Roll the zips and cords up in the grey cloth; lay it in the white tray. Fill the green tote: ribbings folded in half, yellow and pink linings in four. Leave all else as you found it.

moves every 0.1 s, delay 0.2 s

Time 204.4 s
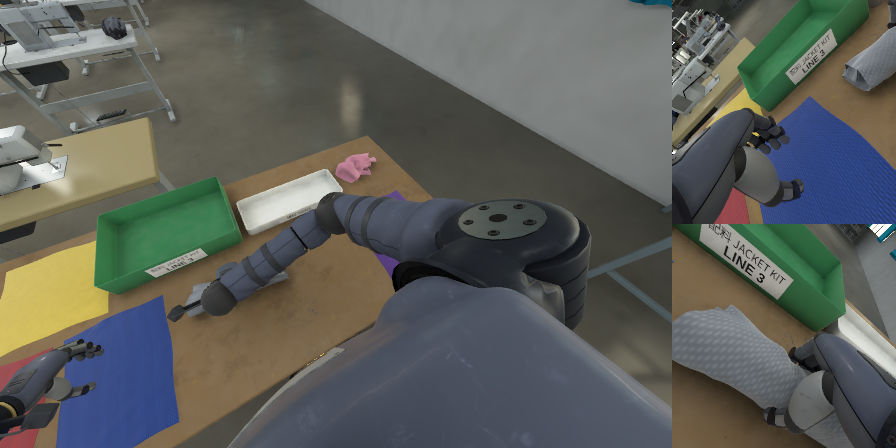C556 R424669308499600502457498590029t515510624i522559625m504549626r488556621l473564609e502599325 L366646254498600505533505406050t515485624i521421626m504421626r487420621l472418610e386566157 E460556

R496492509e498492505
R499490503e499494504
R500486500
R501483500t501519498i499491498m500496498
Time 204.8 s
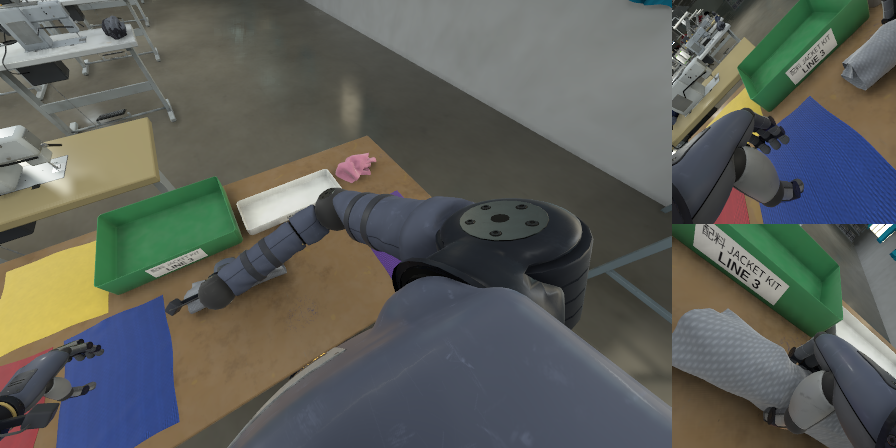C556 R423667311499600502457498590029t514510624i522559625m504549625r488556621l473564609e502597327 L366646254498600505533505406050t515485624i521421626m504421626r487420621l472418610e386566157 E460556

R501482501t502522498i499490498l500499500
R501482502t502524497i499489497m500495498
R501481503500499500500t502526496i499487496m500495498r500499500
R502481504t502528496i499486496m500494498l500499500
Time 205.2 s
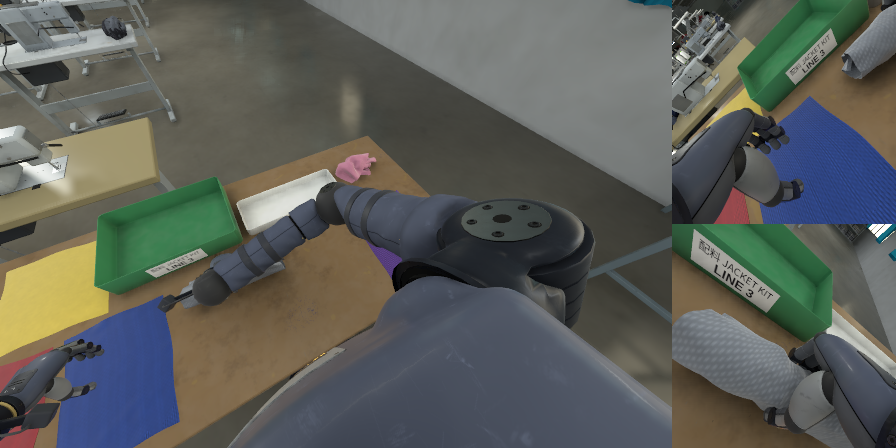C556 R423659311499600502457498590028t514510625i521559626m504547625r488556621l473564609e502595329 L366646254498600505533505406050t515485624i521421626m504421626r487420621l472418610e386566157 E460556

R503482505500499500500t502529495i499487495e502489510
R503483506t502529495m501494497r500499500
R504484508500499500500t503530495i499487495l500499500
R505486509500499499500i499489497
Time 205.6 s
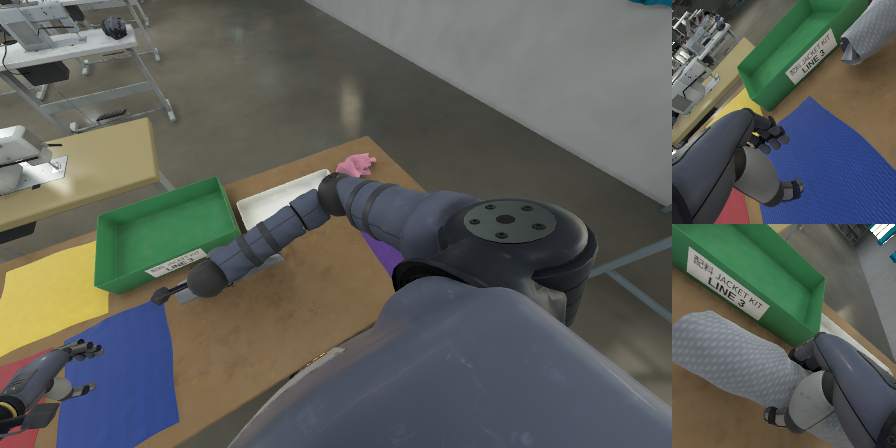C556 R424651314499600501456498590022t514514624i521555624m503547625r488555621l473563609e503590333 L366646254498600505533505406050t515485624i521421626m504421626r487420621l472418610e386566157 E460556

R505488509500499499500r500499500l500499500
R505491509500499500500i499489497
R505493508500499500500t502526495i499488496l500499500
R504494506i499487496r500499500
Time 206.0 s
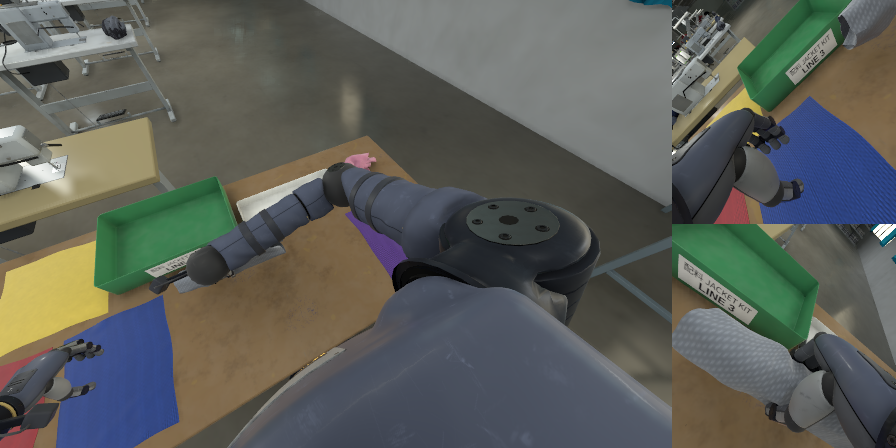C556 R426647317500600501454499589020t515516624i521555625m504547626r488554621l473562609e506588337 L366646254498600505533505406050t515485624i521421626m504421626r487420621l472418610e386566157 E460556

R503495505499500500500l500499500
R502497503
R501498502t502526495r500499500l500499500
Ri500488496
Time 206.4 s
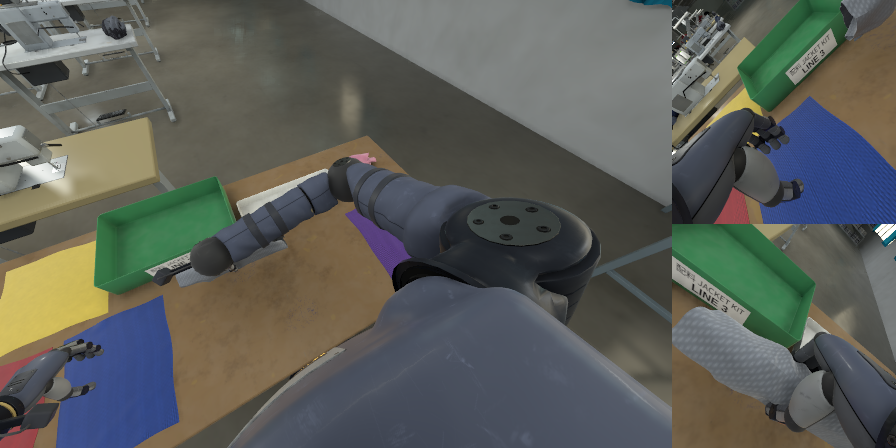C556 R427645319500600500454500589019t515516624i520554625m504547626r488553621l473561609e508587338 L366646254498600505533505406050t515485624i521421626m504421626r487420621l472418610e386566157 E460556

Rt502526495
Rr500499500l500499500
hold
hold
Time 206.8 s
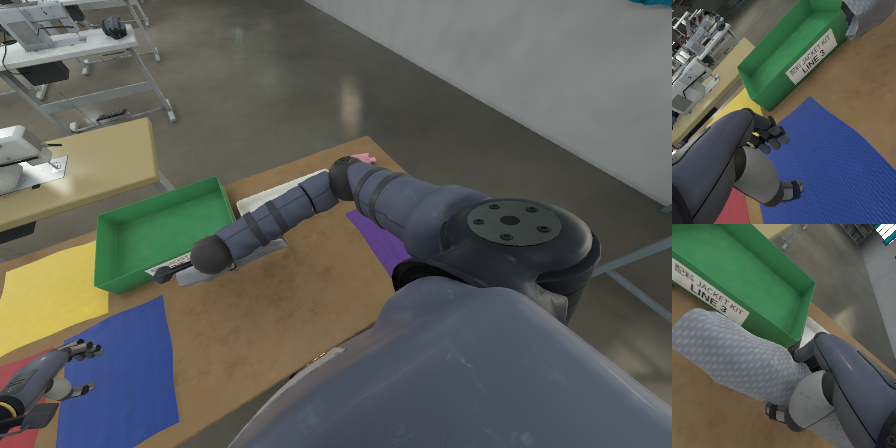C556 R427645320500600500454500589019t515517624i522554626m504547626r488552621l473561609e508587339 L366646254498600505533505406050t515485624i521421626m504421626r487420621l472418610e386566157 E460556

Rr500499499
Rl500499500
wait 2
Rt502527495
hold
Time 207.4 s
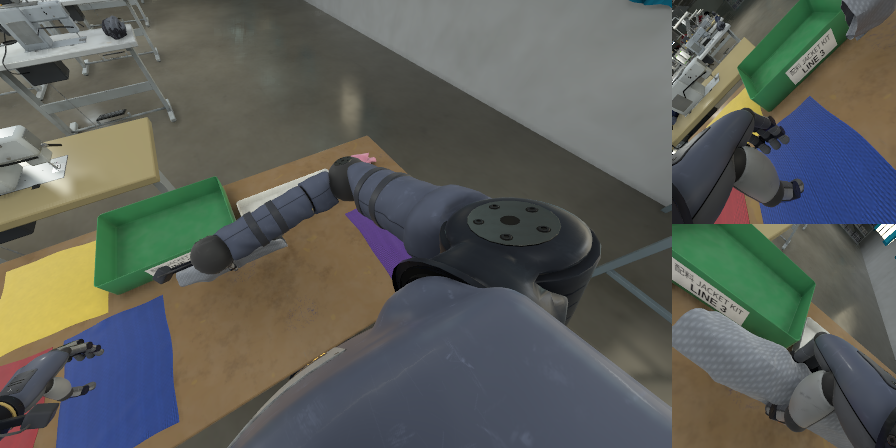C556 R427645320500600500454500589019t515517624i522554626m504547626r488551620l473560609e508587339 L366646254498600505533505406050t515485624i521421626m504421626r487420621l472418610e386566157 E460556

Ri498487496
hold
Ri498486495
Rl500499500
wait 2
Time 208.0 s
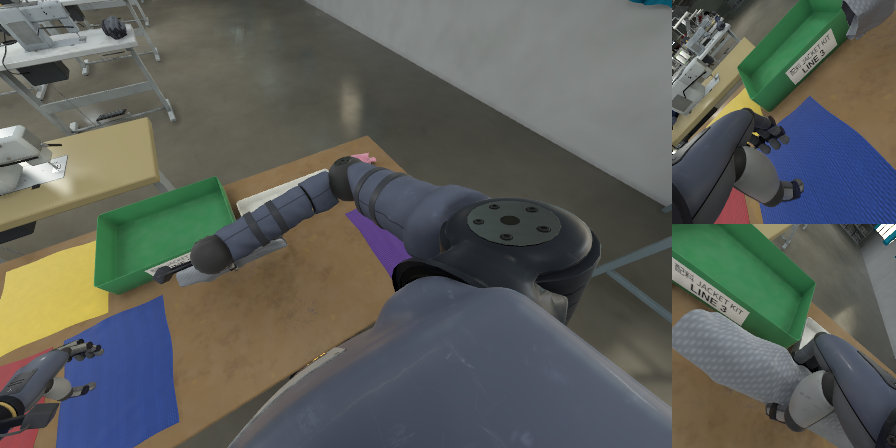C556 R427645320500600500454500589019t514517624i521554626m504547626r488551620l473560609e508587339 L366646254498600505533505406050t515485624i521421626m504421626r487420621l472418610e386566157 E460556

Rl500498500
hold
hold
hold
hold
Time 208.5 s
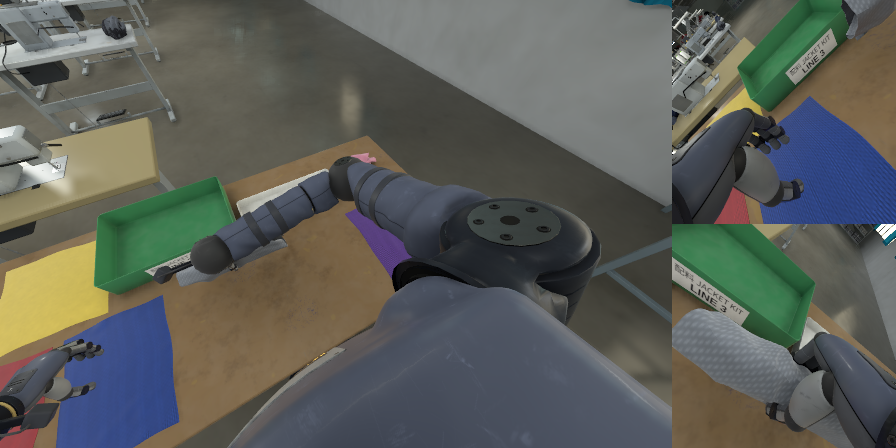C556 R427645320500600500454500589019t514517624i521553626m504547626r488551620l472559610e508587339 L366646254498600505533505406050t515485624i521421626m504421626r487420621l472418610e386566157 E460556

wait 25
Rl500498499
hold
hold
hold
hold
hold
hold
hold
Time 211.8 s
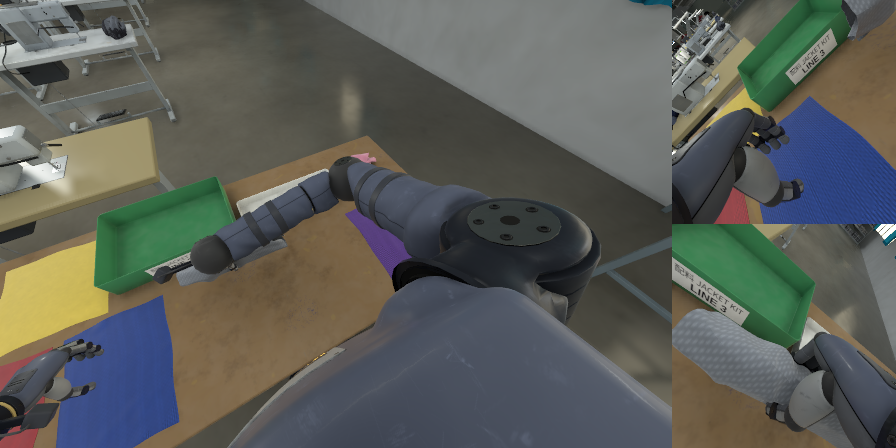C556 R427645320500600500454500589019t514517624i521553626m504547625r488551620l472558609e508587339 L366646254498600505533505406050t515485624i521421626m504421626r487420621l472418610e386566157 E460556

hold
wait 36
L500501502501502500500
L500502505502504500500
L500504508503506499500
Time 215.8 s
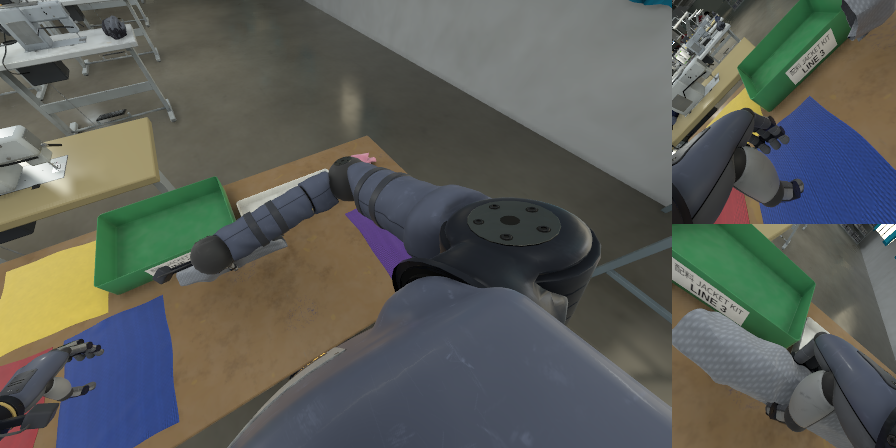C556 R427645320500600500454500589019t514517624i521553626m504547625r488551620l472558609e508587339 L366646254498600505532506405050t515485624i521421626m504421626r487420621l472418610e386566157 E460556

L500505510503509499500
L499505511504511499500
L498506513505511498500
L498506514505512498500
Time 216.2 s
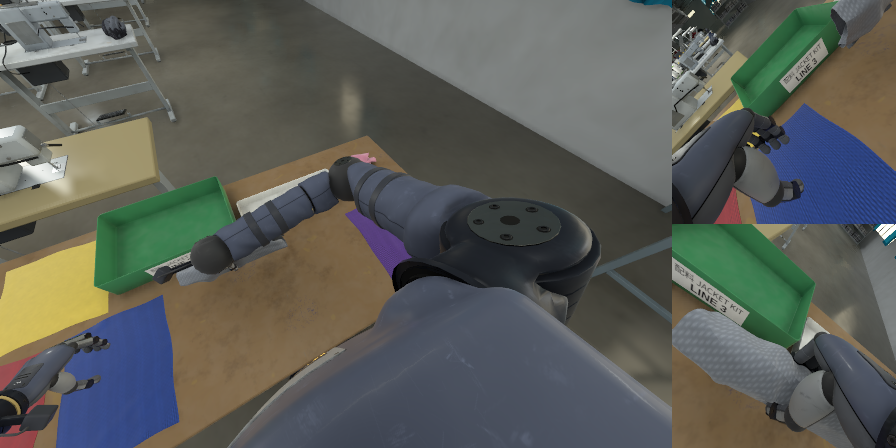C556 R427645320500600500454500589019t514517624i521553626m504547625r488551620l472558609e508587339 L366648259501600510520509403050t515485624i521421626m504421626r487420621l472418610e385569160 E460556

L499507514505513498500
L499506514505513498500
L498506514505512498500
L499506514505512498500
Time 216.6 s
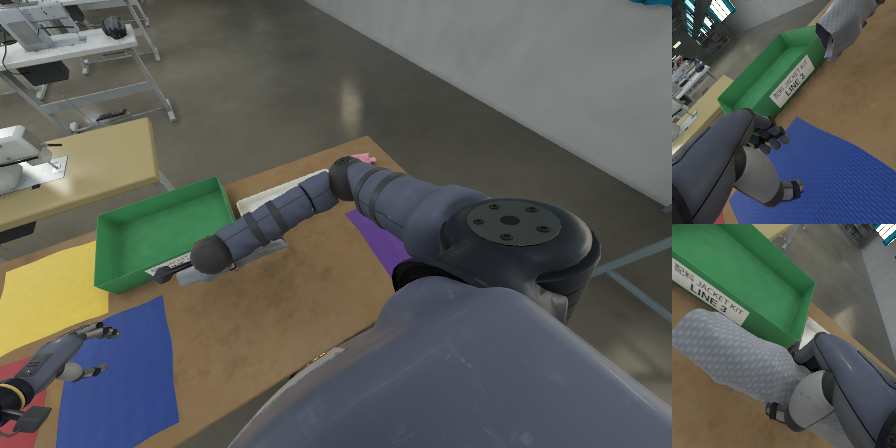C556 R427645320500600500454500589019t514517624i521553626m504547625r488551620l472558609e508586339 L366651265506598516503516401050t515485624i521421626m504421626r487420621l472418610e384575165 E460556

L499506514504512497500
L498506514504513497500
L498506514504513497500
L499507514504512497500
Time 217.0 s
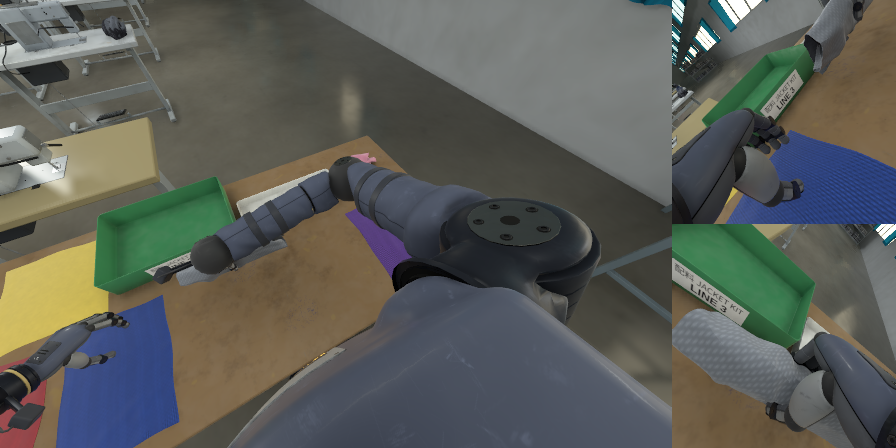C556 R427645320500600500454500589019t514517624i521553626m504547625r488551620l472558609e508587339 L365654272515596521484524404050t515485624i521421626m504421626r487420621l472418610e385585173 E460556

L499507514504512497500
L498506514504512497500
L498505513503511497500
L498505511502509497500
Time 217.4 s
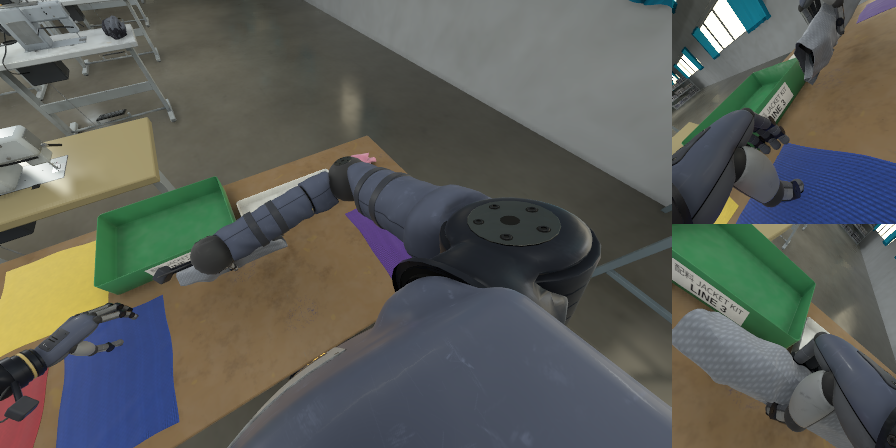C556 R427645320500600500454500589019t514517624i521553626m504547625r488551620l472558609e508587339 L365656277523594524470530409050t515485624i521421626m504421626r487420621l472418610e386593184 E460556

L499504509502508498500
L500503507501506498500
L501502505501504499500
hold
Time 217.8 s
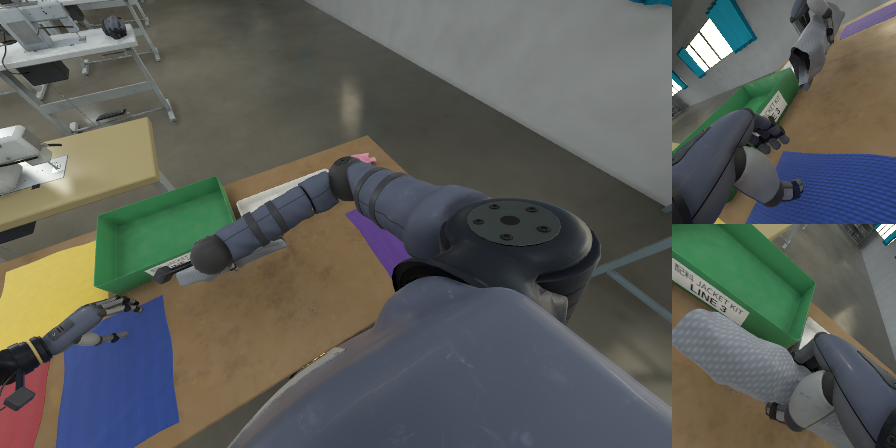C556 R427645320500600500454500589019t514517624i521553626m504547625r488551620l472558609e508586339 L365658281529593523461534414050t515485624i521421626m504421626r487420621l472418610e386596195 E460556

hold
L499499499500500500500
hold
hold
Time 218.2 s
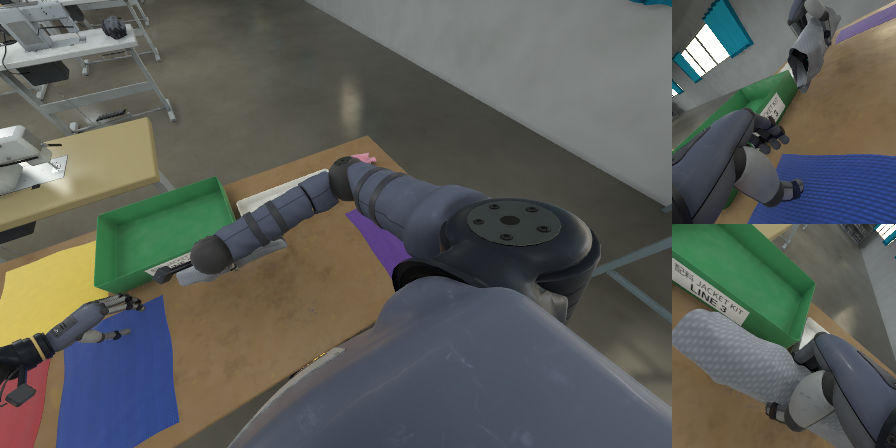C556 R427645320500600500454500589018t514517624i521553626m504547625r488551620l472558609e508587339 L365658282530592523460534415050t515485624i521421626m504421626r487420621l472418610e386596197 E460556

hold
hold
hold
hold
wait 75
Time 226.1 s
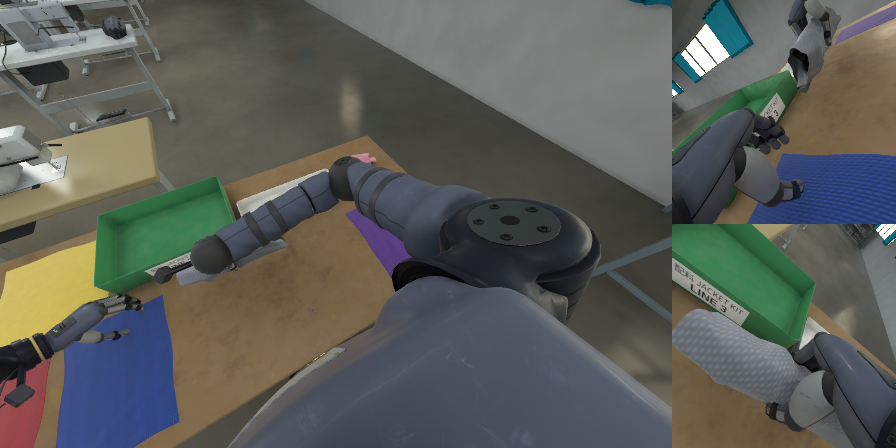C556 R427645320500600500454500589018t514517624i521553626m504547625r488551620l472558609e508587339 L365658282530592523460534415050t515485624i521421626m504421626r487420621l472418610e386596197 E460556

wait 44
R501503500
R502506501501499500500
R504510501502499501500
R505512501502498501500
R506516500503498502500e506504500
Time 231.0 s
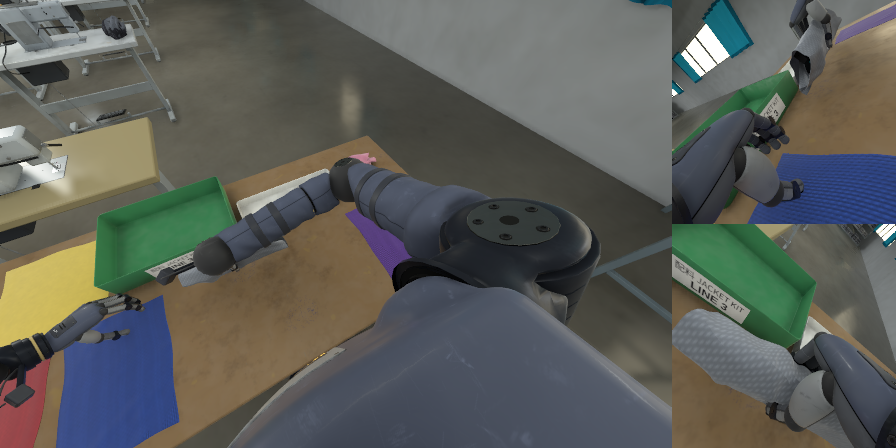C556 R428647320500600501453499588018t514517624i521553626m504547625r488551620l472558609e509588338 L365658282530592523460534415050t515485624i521421626m504421626r487420621l472418610e386596197 E460556

R508519499504498502500
R510520496504498503500
R511520493505497503500
R512519489505497503500
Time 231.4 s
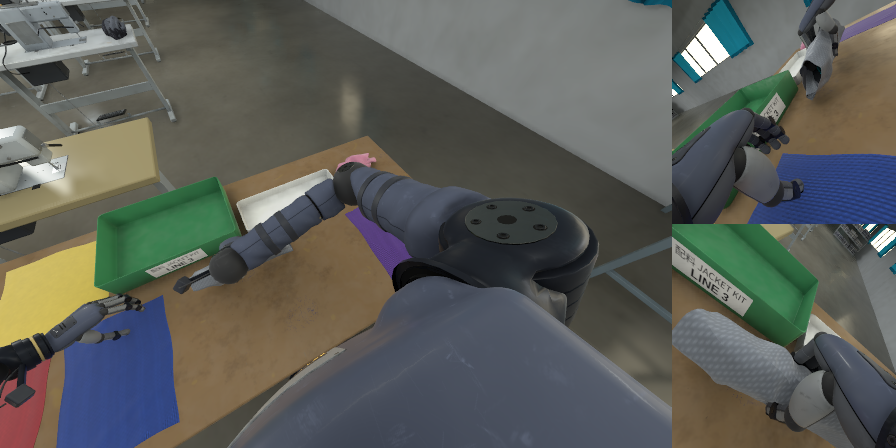C556 R431655320497600506451494587018t514517624i521553626m504547625r488551620l472558609e512591338 L364659282530592523460534415050t515485624i521421626m504421626r487420621l472418610e386596197 E460556

R513516486505498503500
R514515484504498503500
R514513483504498503500e503510494
R514511483504499502500e501509494
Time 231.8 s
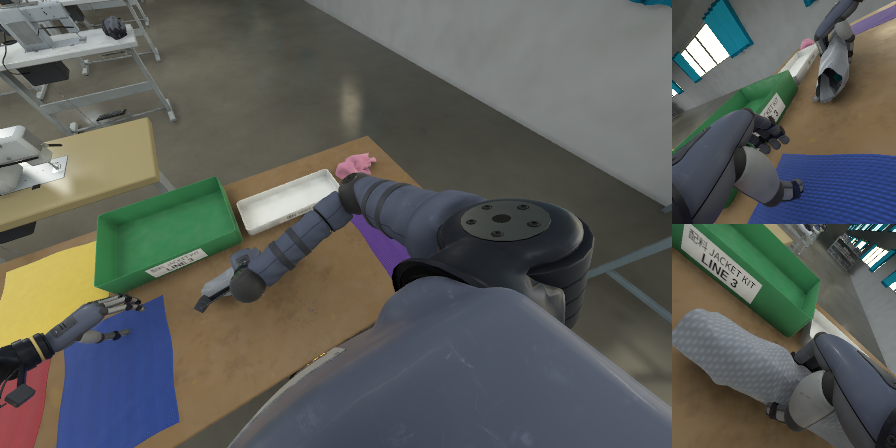C556 R436663314492599512448486584018t514517624i521553626m504547625r488551620l472558609e515596335 L365659282530592523460534415050t515485624i521421626m504421626r487420621l472418610e386596197 E460556

R513510482503499502500e501509493
R512508484
R511506485
R509504487
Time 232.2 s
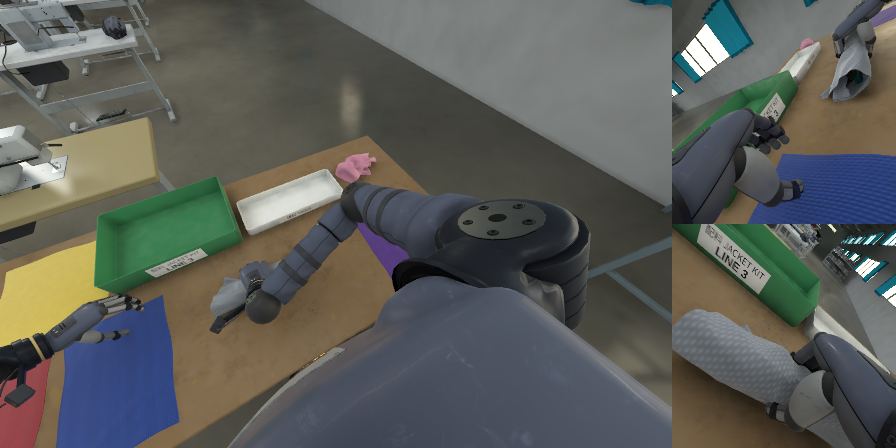C556 R442667307489598516447481583018t514517624i521553626m504547625r488551620l472558609e516600332 L364659282530592523460534415050t515485624i521421626m504421626r487420621l472418610e386596197 E460556

R507502490
R505502492
R503502494t502526495
R502501498500500499500t501524496i500492497m500500498r500503501l500502500
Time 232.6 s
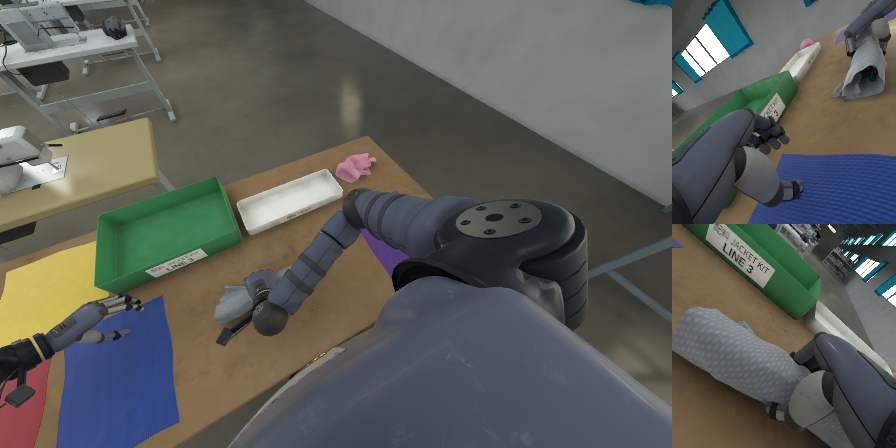C556 R444668303489598516447481583018t515517624i521553626m504547625r488551620l472558609e517603331 L364659282530592523460534415050t515485624i521421626m504421626r487420621l472418610e386596197 E460556

R500501501t500518498i500504500m500510500r500509501l500505500
R499501502499500499500t500512500i500511500m500517500r500514501l499508500
R499500502499500499500i500511500m501515500l500508500
Rt499508499i500511499m501511500r500508500l501507500
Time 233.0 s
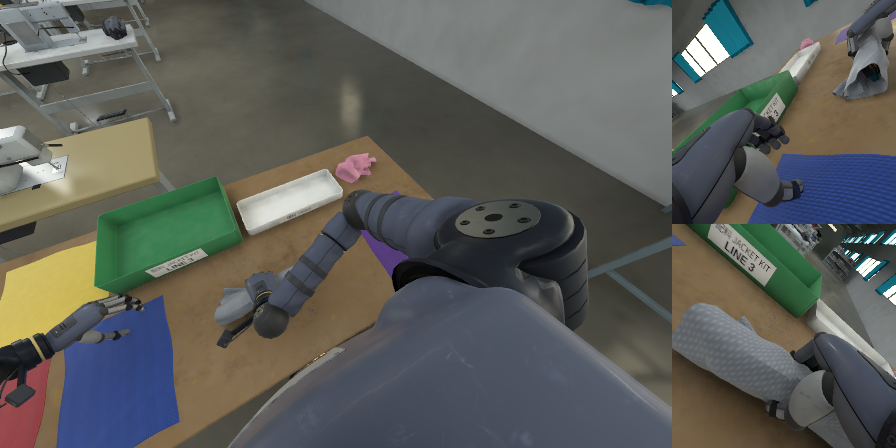C556 R445669302490598515447482583020t516522625i521559626m504555625r488559621l472564609e517603331 L364659282530592523460534415050t515485624i521421626m504421626r487420621l472418610e386596197 E460556

Rt499507499m500505500r500503500
Rt499506499i500504499l501503500
Ri500499500l500501500
Rt499503500i500497500
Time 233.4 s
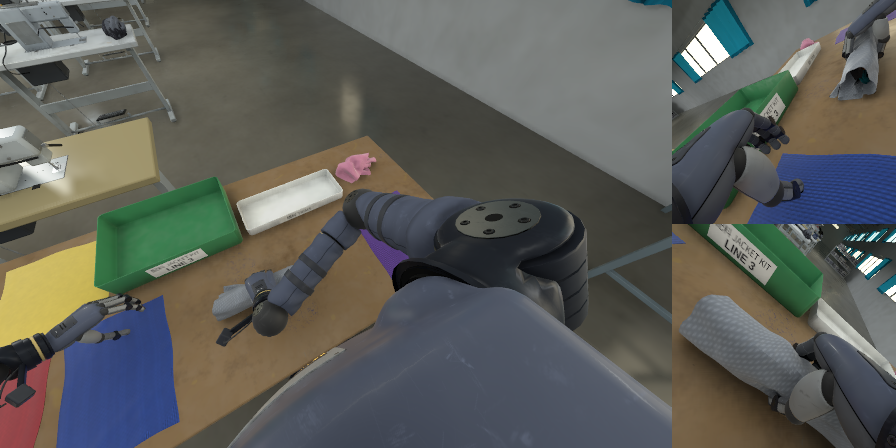C556 R445669303491599514447483583024t515529624i521569625m504566625r487566621l473571609e517603331 L365659282530592523460534415050t515485624i521421626m504421626r487420621l472418610e386596197 E460556

Rt499503499i500501500r500497500l500497500
Rt500507499i500499500m500498500l500494500
Ri500498499
R500500501t500503499i500498500m500499500r500501500l500498500
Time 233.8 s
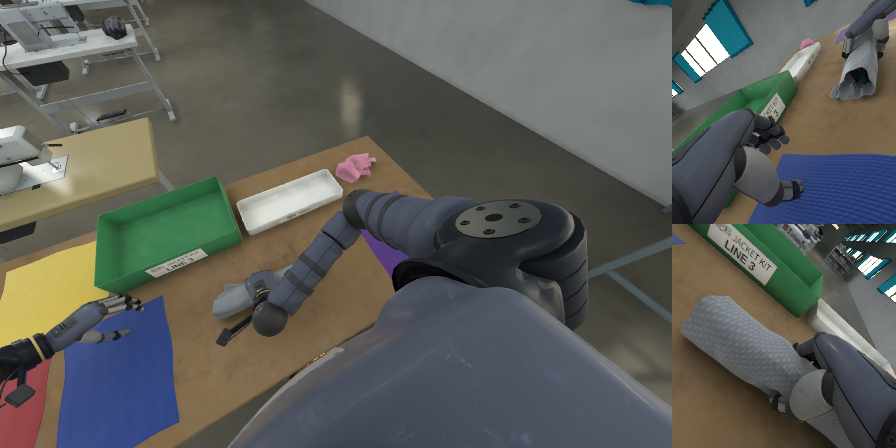C556 R445669303491599514447483583023t515529624i521570625m504566625r487564621l473569609e517603331 L365659282530592523460534415050t515485624i521421626m504421626r487420621l472418610e386596197 E460556

R499500502499500499500t499496500i500501500m500505500r500506500l500504500
Rt499493500m500506500r500507500l500506500
R499500502499500499500t499491500i500504500m500508500r500508500l500508500
Rt500493500i500504500
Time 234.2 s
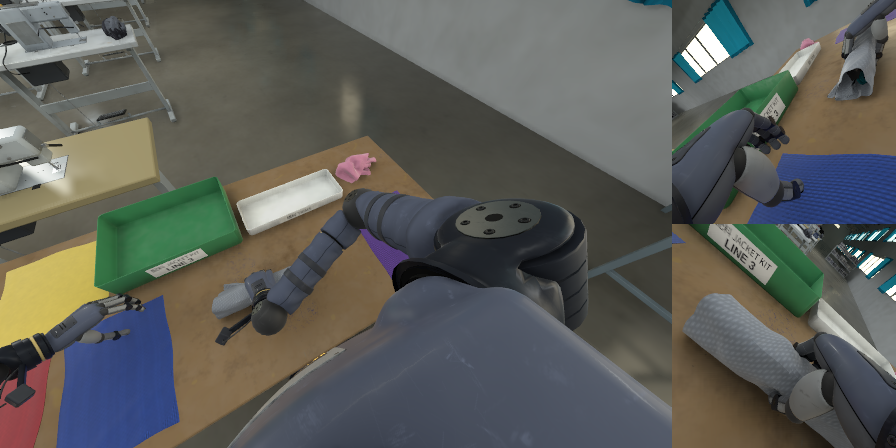C556 R444669303491599514447484583028t515526624i521570625m504568625r487569621l473571609e517602331 L364659282530592523460534415050t515485624i521421626m504421626r487420621l472418610e386596197 E460556

R499499502499500499500t500494500i500505500m500505500r500505500l500505500
hold
R499500502499500500500t500495500i500504500m500505500r500505500l500505500
R500501502499500500500t500497500i500503500
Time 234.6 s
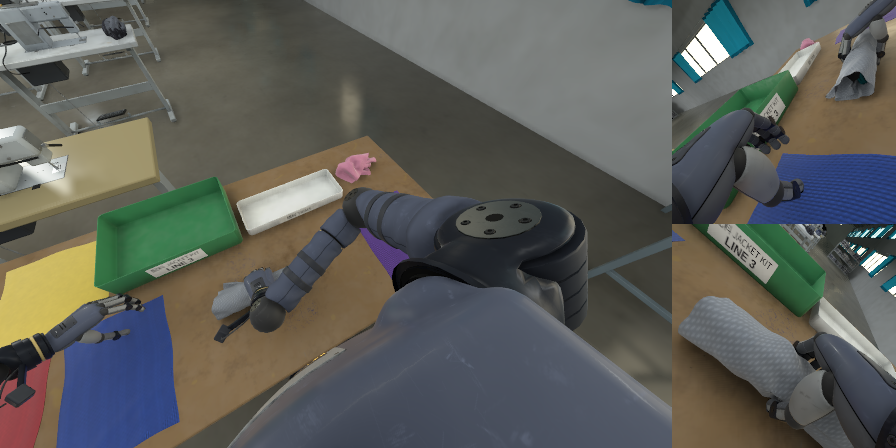C556 R444668304493599512447486583042t515518624i521575625m504575625r487575621l473577609e517602331 L364659282530592523460534415050t515485624i521421626m504421626r487420621l472418610e386596197 E460556

R500500502499500499500t500495500i500505500m500505500r500505500l500505500
R499499501499500499500
R499500502499500499500t500495500i500505500m500505500r500505500l500504500e498496503
R499500502l500503500
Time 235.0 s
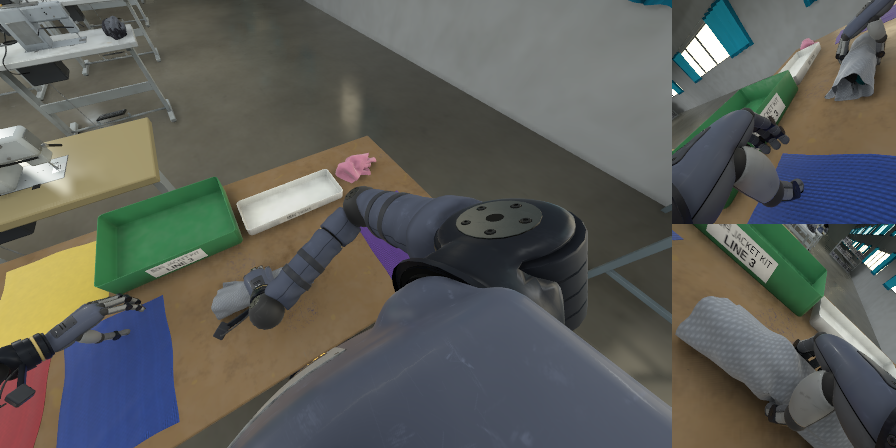C556 R444669305494599511447488584052t515513624i521581625m504580625r487581621l473583609e517601332 L364659282530592523460534415050t515485624i521421626m504421626r487420621l472418610e386596197 E460556

R499500501499500500500t500495500i500505500m500505500r500505500l500505500
R499500501498500500500i500503500
R500500502499500499500t500495500i500505500m500505500r500505500l501502500
R499499502499500499500i500503500
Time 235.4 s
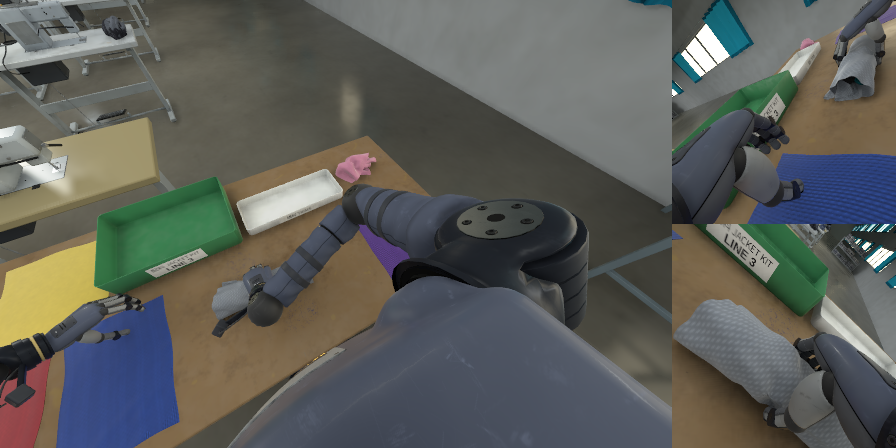C556 R443669305494599509447489584061t515509624i521585625m504585625r487585622l472588609e517600333 L365659282530592523460534415050t515485624i521421626m504421626r487420621l472418610e386596197 E460556

R499499501t501495500i500505500m500505500r500505500l500503499
R499500502i500503500l499504499
R499500502499500499500t500495500i500505500m500505500r500505500l499506498
Ri500503500
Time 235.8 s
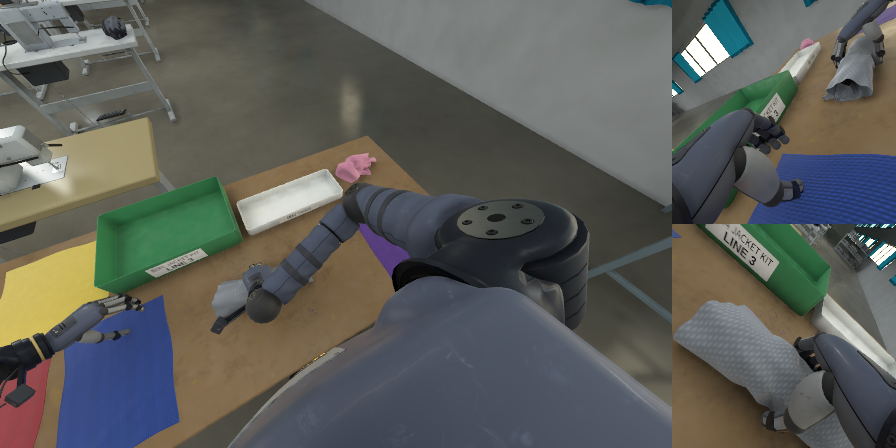C556 R443669306495600508447491584071t515504624i521590625m504590625r487590622l473591608e517600333 L365659282530592523460534415050t515485624i521421626m504421626r487420621l472418610e386596197 E460556

R499499502499500500500t500495500i500504500m500505500r500505500l500504498
R499500502499500500500i500503500
R499500502499500499500t500495500i500505500m500505500r500505500l500504498
R500500501499500499500
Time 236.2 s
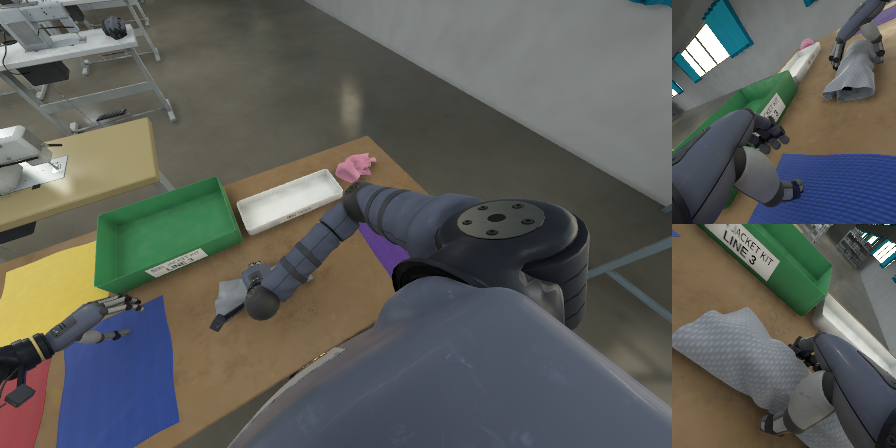C556 R442668307496600506447492584082t515499624i521595625m504595625r487596622l473594607e517599334 L364659282530592523460534415050t515485624i521421626m504421626r487420621l472418610e386596197 E460556

R500500501i500502500
hold
hold
R500494500t500499500i500501500m500501500r500501500l499504498
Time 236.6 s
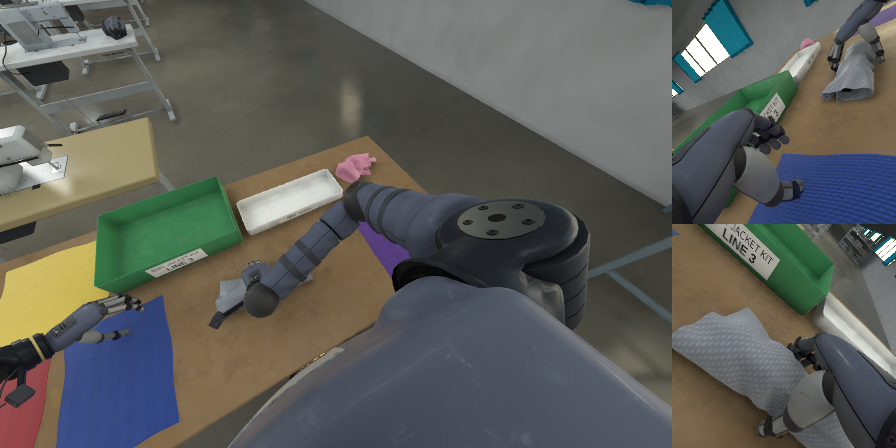C556 R442669307497600505446494584088t515495624i521599625m504599625r487599622l473596606e517599334 L364659282530592523460534415050t515485624i521421626m504421626r487420621l472418610e386596197 E460556

R500486500t500497500i500503500m500503500r500503500l499505498
R501478501499500499500
R502472502t501500500i499500500m501500500r500501500l500502499e500486510
R507468506499500499500t500501500i500498500e504482514
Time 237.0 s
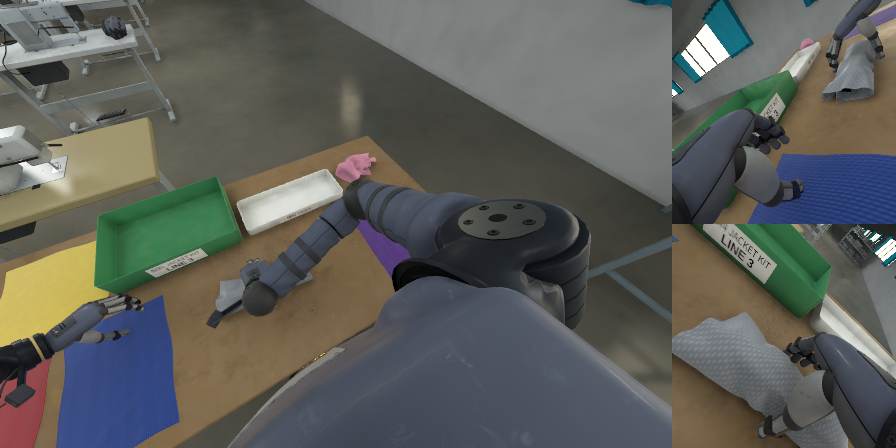C556 R442663307497600505446494584094t515492624i521601625m503601625r487601622l472600605e517598335 L364659282530592523460534415050t515485624i521421626m504421626r487420621l472418610e386596197 E460556

R513467511499500499500t500503500i500496500m500496500r500496500l500498501e512482517
R520474518498500499500t500503501m500499500r500497500l500498501e523483518
R526483523498500499500t500509502i500495501m500497500r500495500l500497502e531483518
R529491526t500501500i500499500m500499500e537484516
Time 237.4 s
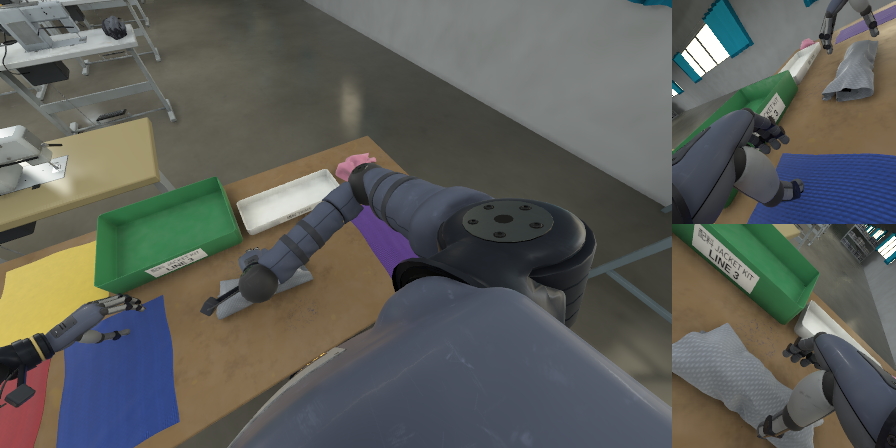C556 R448650312498600503446496584088t515495625i521598625m504598625r487599622l472599605e523590342 L365658282530592523460535415050t515485624i521421626m504421626r487420621l472418610e386596197 E460556

R530495527499501499500t500505500i500497500m500498500r500496500l500497501e539485513
R529497526499501499500t500496498m500497500r500498500e539486510
R527498524499501499500t500500499i500497500m500496500r500498500l499500500e537486508
R524499521t500501499e532488505
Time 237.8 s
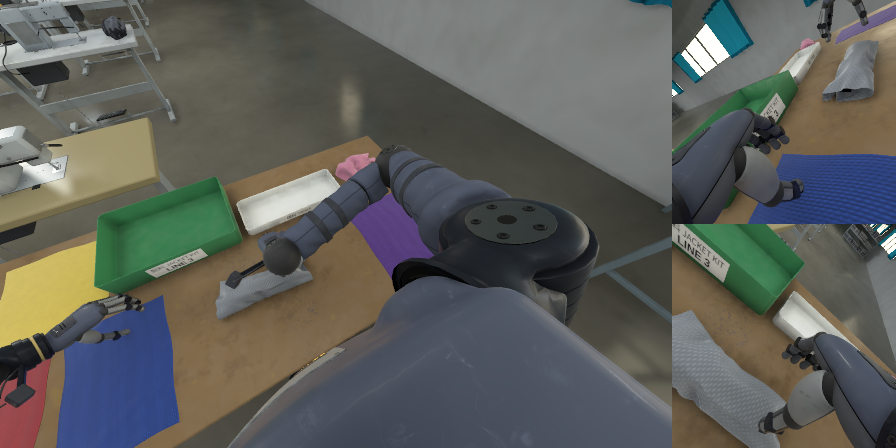C556 R460648323499600501447499585081t515500625i521594625m504596625r487594622l473593608e538584347 L364659282530592523460534415050t515485624i521421626m504421626r487420621l472418610e386596197 E460556

R520499518t500504500i500497500m500499500r500499500l499502499e526489503
R515500513t500502500i500499500m500499500
R510500509499500500500t500505500i500497500m500498500
R505500504t500501500i500501500m500499500 L500500500
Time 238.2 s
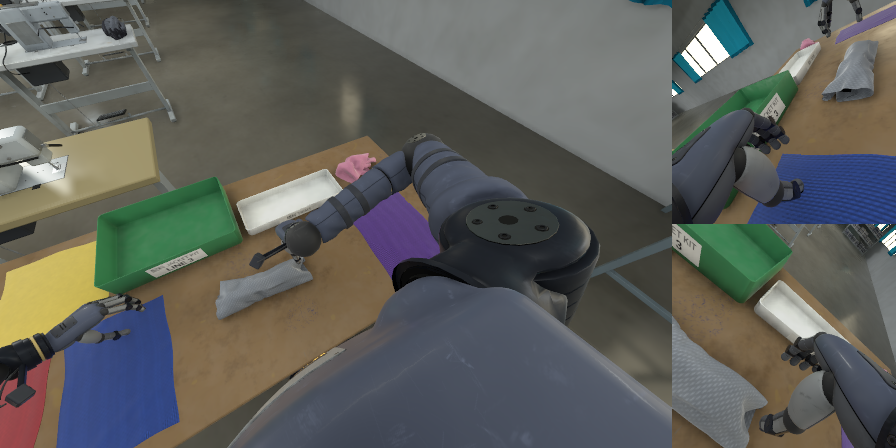C556 R469647330500600501447499585076t515501624i521591625m504594625r487594622l473591608e550579349 L364659282530592523460534415050t515485624i521421626m504421626r487420621l472418610e386596197 E460556

Rt500499500
R500500500t500498500
hold
Rr500499500
R503501501501498501500
R505502502501495501500t500501500r500498500l500502499
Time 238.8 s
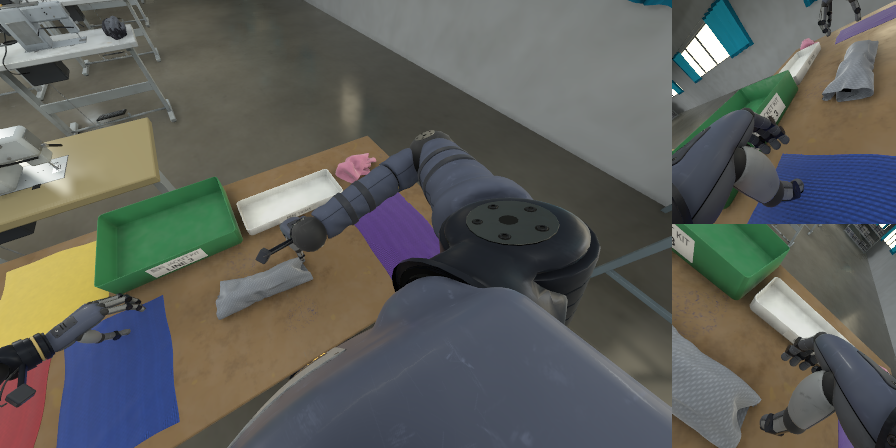C556 R470647332500600500447500585076t515501624i521592626m504592625r487593622l473591609e552578349 L365659282530592523460534415050t515485624i521421626m504421626r487420621l472418610e386596197 E460556

R509503504501493502500t500505500i500498500m500498500
R512504505502491503500t500502500r500498500l499501500
R515505507503488504500t500505500i500497500
R517505508503485505500t500501500m500498500r500498500l499501500
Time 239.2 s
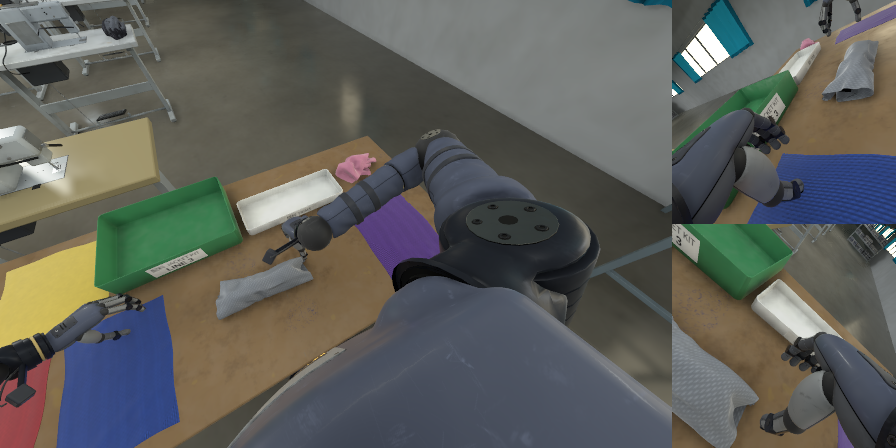C556 R474649333497600502439497580072t515504624i521591625m504591625r487591622l473590609e559577348 L365659282530592523460534415050t515485624i521421626m504421626r487420621l472418610e386596197 E460556

R519506509502485505500t500504500m500499500
R519506509502485505500t500501500i500498500m500497500r500497500l500499500
R518507509502485506500t500504500m500499500r500498500
R518506509502484506500t500501500i500497500m500497500r500497500l500498500
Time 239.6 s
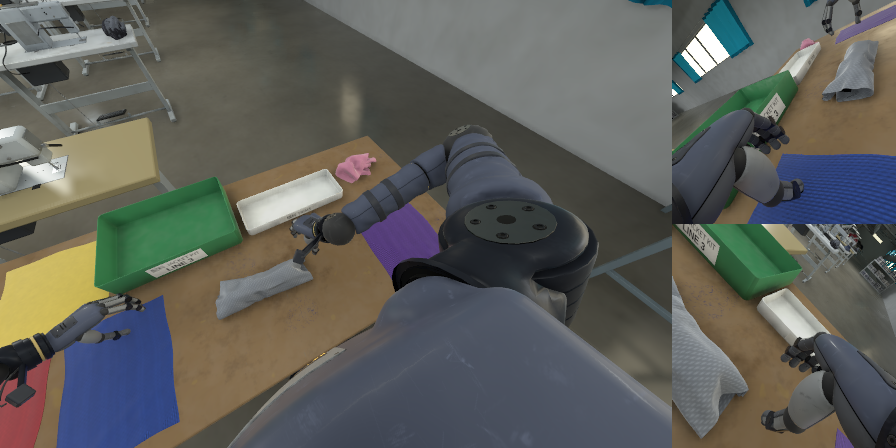C556 R480651337490599504426490566068t515507624i521589625m504590625r487590622l472591609e574572345 L364659282530592523460534415050t515485624i521421626m504421626r487420621l472418610e386596197 E460556

R518506509501484506500t500504500m500499500
R518506509501485505500t499500500i500498500m500497500r500498500
R517506508500486505500t500504500m500499500
R515505508500488505500t500499500i500498500m500498500r500499500l500499500
